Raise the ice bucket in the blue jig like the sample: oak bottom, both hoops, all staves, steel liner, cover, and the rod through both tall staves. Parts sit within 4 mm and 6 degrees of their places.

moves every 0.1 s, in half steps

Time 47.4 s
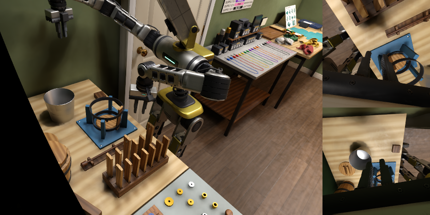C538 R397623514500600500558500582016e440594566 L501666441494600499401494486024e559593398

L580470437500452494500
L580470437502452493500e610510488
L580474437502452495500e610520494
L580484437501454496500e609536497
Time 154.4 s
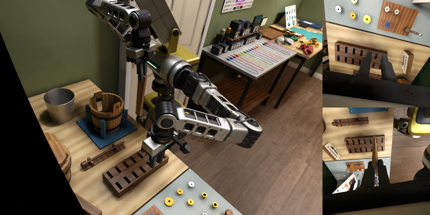C538 R497618437514598488556502583009e443574498 L518657367500600500428500430022e586621379

R419486572499442503500
R415498573497438503500e429540564
R415502573496436501500e434544567
R416504575498436501500e440550565
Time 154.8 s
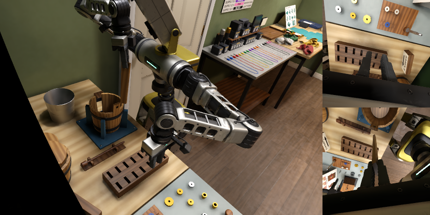C538 R479616453517598492515505599009e428582512 L518657367500600500428500430022e586621379

R415504573498436501500e447554562
R415504573498436501500e456554564
R415504573498436501500e468544572
R416506575498436501500e482526582
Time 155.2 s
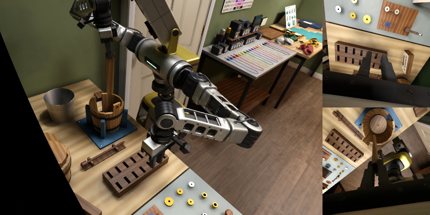C538 R460616468519598498469508595009e418593526 L518657367500600500428500430022e586621379

R417510573497438499500e492514589
R428528563497446499500e501508584
R443548551497458499500e500520568
R466556531500474500500e495528542
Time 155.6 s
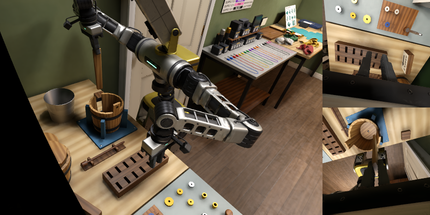C538 R445622482520598503435511575009e417596544 L518657367500600500428500430022e586621379

R483554512500488500500e494526521
R496532501
R500512500
R500500500500500500500
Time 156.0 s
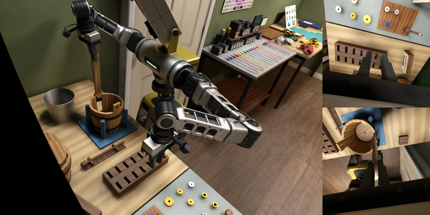C538 R443629483520598504431511572009e416600547 L518657367500600500429500430022e586621379

hold
R500502500
R501522497
R502542495
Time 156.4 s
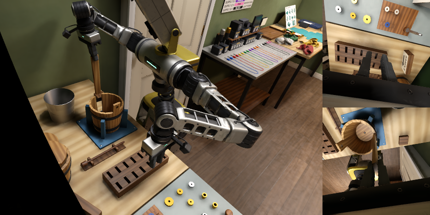C538 R443631483520598504431511571009e416601547 L518657367500600500429500430022e586621379

R502556495
R503564497
R505570496
R505572496e493528504
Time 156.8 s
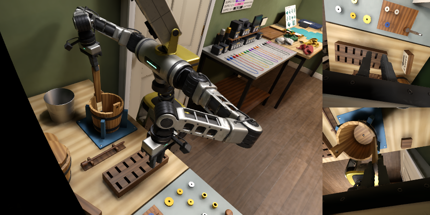C538 R443643482520598504431511572009e414607547 L518657367500600500428500430022e586621379

R504572494e494524502
R502570495e494524502
R503560497e496522499
R503550497
